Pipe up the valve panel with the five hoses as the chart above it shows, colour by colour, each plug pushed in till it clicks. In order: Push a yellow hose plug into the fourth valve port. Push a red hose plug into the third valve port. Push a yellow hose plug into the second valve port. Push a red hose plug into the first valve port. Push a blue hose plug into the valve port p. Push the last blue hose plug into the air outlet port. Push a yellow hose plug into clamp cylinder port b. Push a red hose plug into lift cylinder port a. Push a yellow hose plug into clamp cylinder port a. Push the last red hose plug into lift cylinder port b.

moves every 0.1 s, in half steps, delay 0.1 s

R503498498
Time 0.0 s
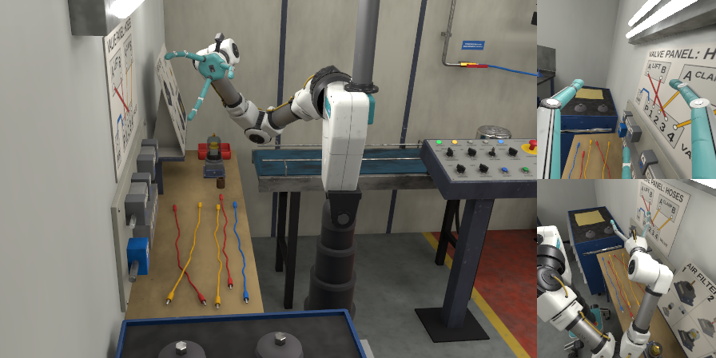C524 R456585574482508402406529519175t500404700i583548700m417548700e498651687

B496501500
B485503500
B471507500
B459510500
B450512500
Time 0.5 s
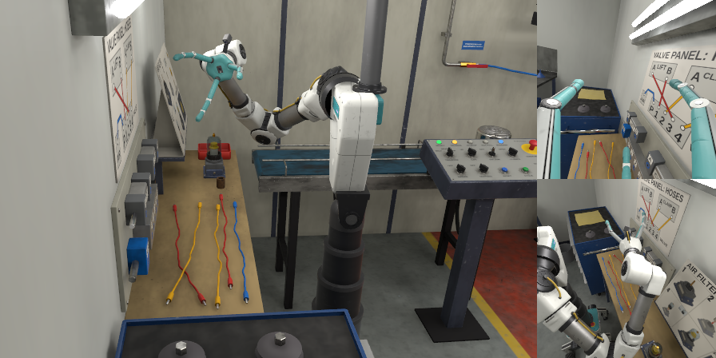C524 R464585573482508402406529519175t500404700i583548700m417548700e505651686

B444513500
B442514499
B445513499
B452511500
B463508500
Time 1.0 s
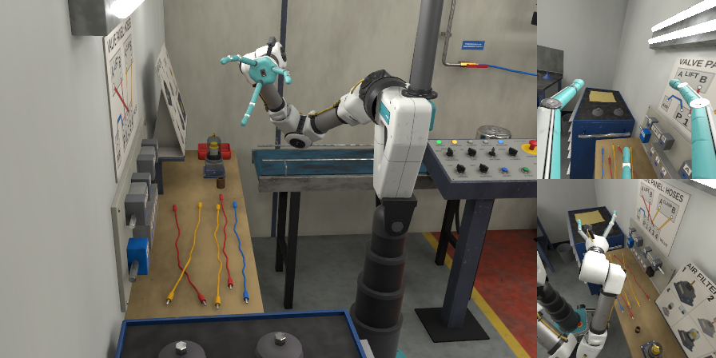C524 R495585565482508402406529520175t500404700i583548700m417548700e534651679

B476505500
B490502500
hold
hold
hold
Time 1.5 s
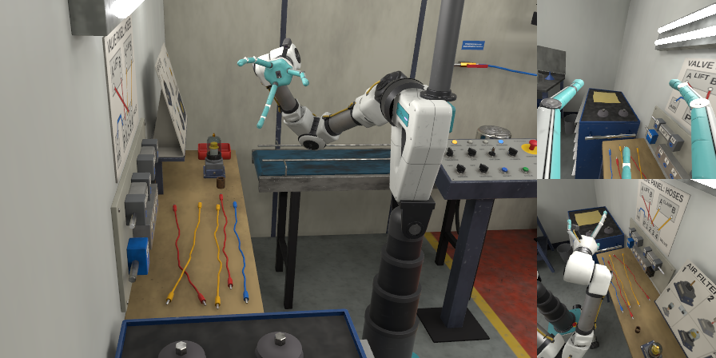C524 R502585564482508402407529520175t500404700i583548700m417548700e546651677

hold
hold
hold
hold
hold
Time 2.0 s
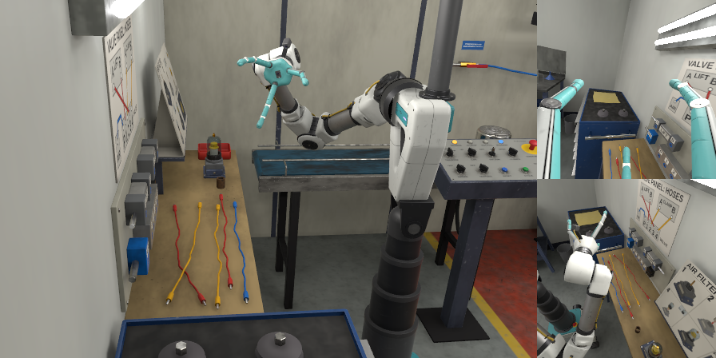C524 R503585564482508402406529520175t500404700i583548700m417548700e545651677

hold
R493518485503502490500t500503500i498499500m502499500
R481538472505506481500t500508500i493496500m507496500
R467562458509510470500t500512500i490494500m510494500
R460576450511512463500t500511500i490495500m510495500
R455586443512512457500t500511500i491495500m509495500
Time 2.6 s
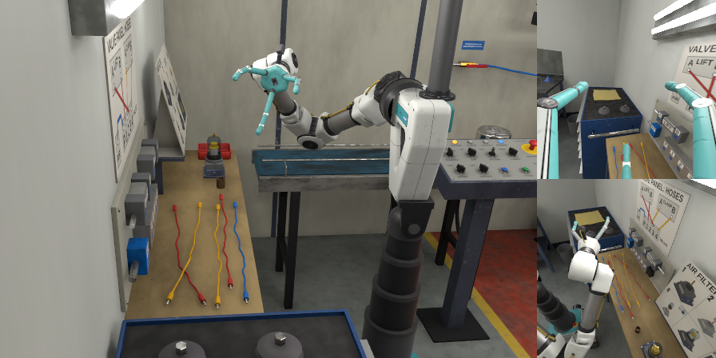C524 R499592559480513403411539524158t500415700i574543700m426543700e545651676

R453590443514512456500t500511500i491495500m509495500
R451590442514516456500t500511500i491494500m509494500
R451592442512518457500t500511500i491494500m509494500
R453590440512520457500t500511500i491494500m509494500
R453592440512520457500t500511500i490495500m510495500
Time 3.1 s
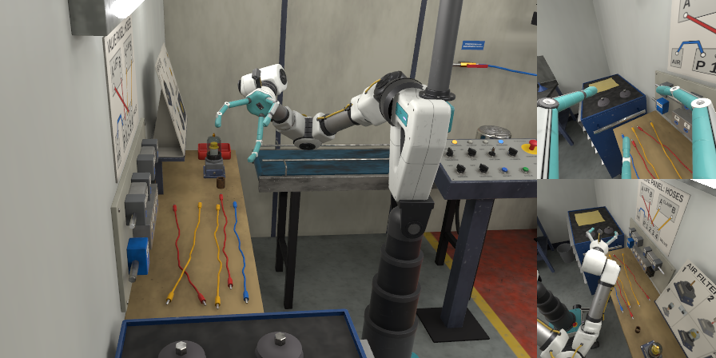C524 R488612548477528407430562536123t500433700i559534700m441534700e540650673

R453590440512522457500t500511500i490495500m510495500
R451590442512522457500t500511500i490495500m510495500
R451592442511524459500t500512500i490494500m510494500
R451592442512526460500t500512500i490494500m510494500e472514445
R452594439512526460500t500512500i490494500m510494500
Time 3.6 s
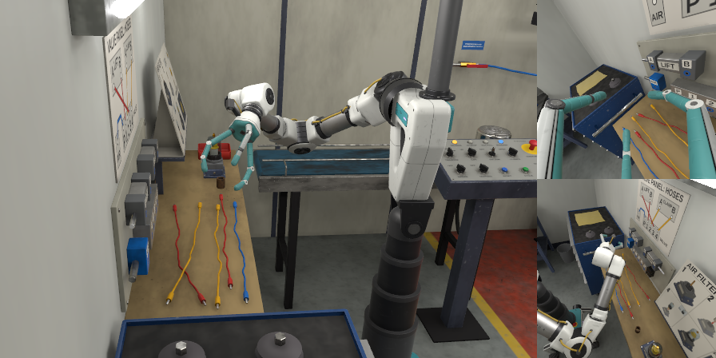C524 R477632537474542413458576549086t500452700i543525700m457525700e533651664

R452592439510528461500t500512500i490494500m510494500
R450594437510528461500t500512500i490494500m510494500
R450596437510528464500t500513500i489494500m511494500
R449598436511530466500t500513500i489494500m511494500
R446602435510530467500t500513500i489494500m511494500
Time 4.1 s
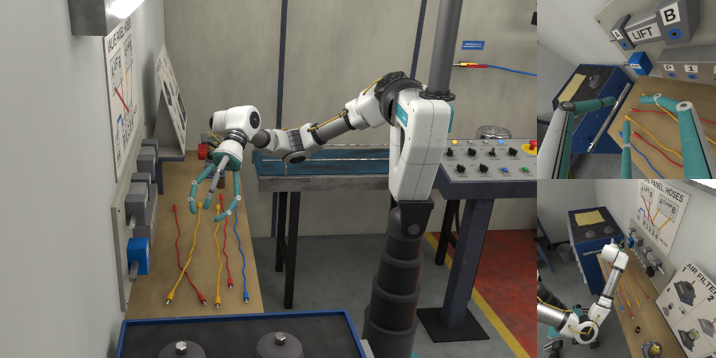C524 R466653525472555421491580559047t500473700i527516700m473516700e527654651

R449602436509530470500t500512500i489493500m511493500
R453600440508528471500t500506500i490494500m510494500
R463592447509526475500t500503500i495497500m505497500
R473584455507522479500t500504498i496498498m504498498
R482572464504516486500t500501500i498499500m502499500
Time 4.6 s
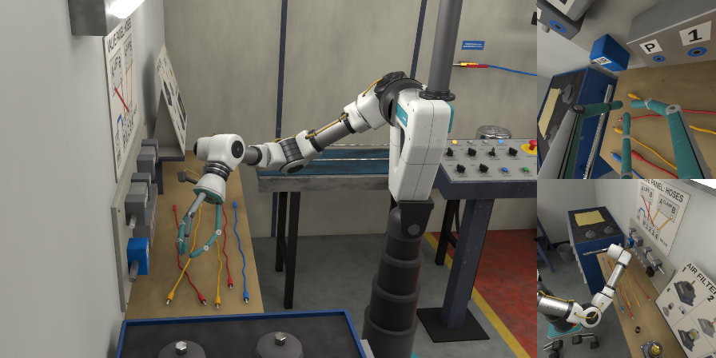C524 R456675514471566430520575563017t500486700i513508700m487508700e524656635

R489560473
R496540482
hold
hold
hold
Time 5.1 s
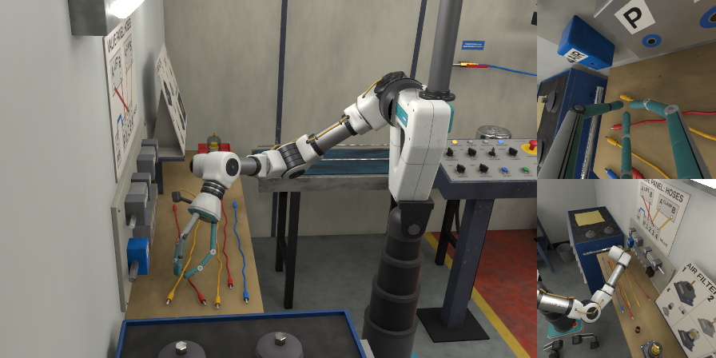C524 R453685509471568433527573562014t500487700i511507700m489507700e524658629

R502498499
hold
hold
hold
R503496498
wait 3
R495508491e502506486
R488520484
R481530479
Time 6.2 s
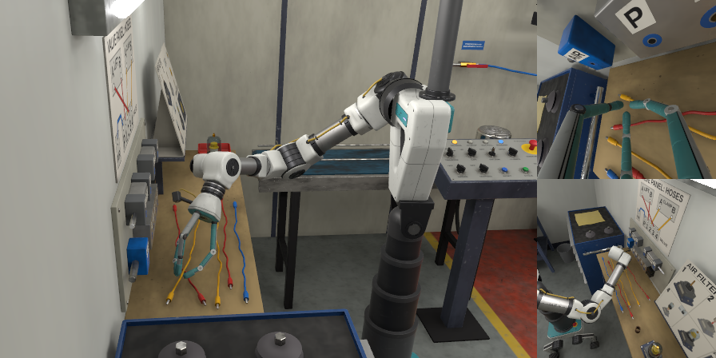C524 R453685509471568433527573562014t500487700i511507700m489507700e524658629

R480530478
R485528481
R492524486
R496520488
R500516490
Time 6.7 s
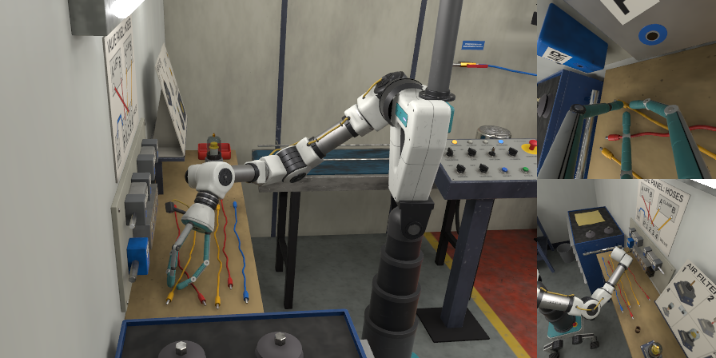C524 R449691506471568433527573562014t500487700i511507700m489507700e524660624

R499510493
hold
R502502499
Rm500501500
Ri501501500
hold
Rt500496500i480490491m520490491
